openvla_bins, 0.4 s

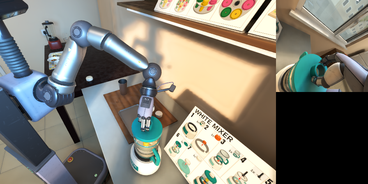R 36 126 538, 1 78 62, -30 59 -75, 35, tips 13 13 104, 20 61 105, 6 61 105, -8 36 47. Base. Camera 726, -1 -78 -62

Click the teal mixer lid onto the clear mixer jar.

129 143 140 128 128 128 64 128 128 128 128 128 128 128 128 128 128 128 128 128 128 128
